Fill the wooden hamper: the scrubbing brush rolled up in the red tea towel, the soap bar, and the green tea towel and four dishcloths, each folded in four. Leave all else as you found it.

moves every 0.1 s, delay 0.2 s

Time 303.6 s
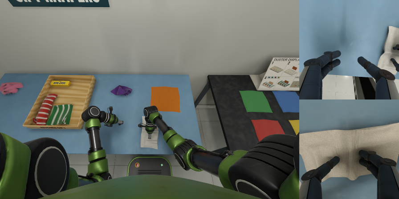C560 R501742316500600502505498600047t500468645i512531647m488531646e543651265 L441708320501600510600499500040t500529646i512472647m488472647e449653232 E500560

Rt500515497i500489498m500489498
Rt500520494i500484496m500484496
Rt500513497i500489498m500489498
Rt500505500i500494500m500494500
Rt500499502i500499501m500499501
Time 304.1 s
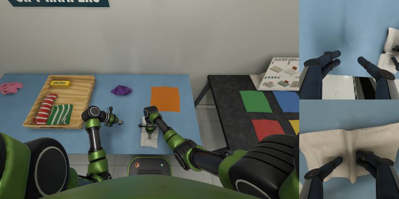C560 R501742316500600502505498600025t500480642i512522645m488523645e543651265 L441708320501600510600499500040t500529646i512472647m488472647e449653232 E500560

Rt500497502i500501501m500501501
Rt500493503i500505502m500505502
Rt500488503i500509502m500509502
Rt500487503i500510502m500510502
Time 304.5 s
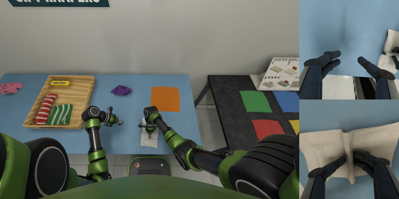C560 R501742316500600502505498600016t500485642i512517644m488518644e543651265 L441708320501600510600499500040t500529646i512472647m488472647e449653232 E500560

Rt500487502i500509501m500509501
Rt500489502i500508501m500507501
Rt500490502m500506501
hold
